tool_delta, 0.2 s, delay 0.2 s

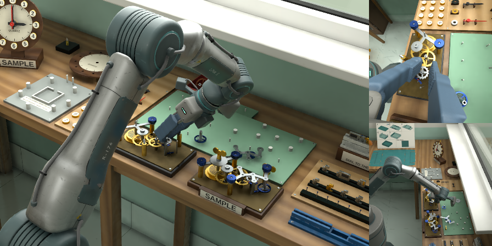R 1 896 1265, -59 79 19, 61 27 75, 20. Base. Camera 934, 3 56 83, 100 -5 0

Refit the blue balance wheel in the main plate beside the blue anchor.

R509499488500499500499 B500500500
